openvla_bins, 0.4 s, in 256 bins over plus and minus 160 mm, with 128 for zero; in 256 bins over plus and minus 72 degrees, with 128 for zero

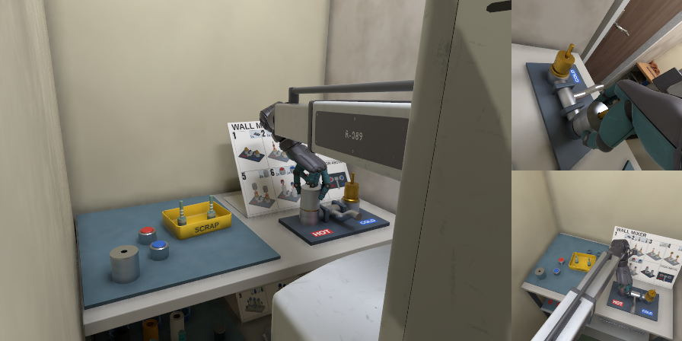R 154 60 985, -2 96 28, 87 16 -46, 50, tips 17 14 122, 24 78 123, 7 80 123, -8 29 64, -17 31 57. Base. Camera 433, 2 -96 -28

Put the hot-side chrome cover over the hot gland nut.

127 127 128 129 116 125 151 128 124 128 128 131 128 128 131 128 128 128 127 128 128 128 128 128 128
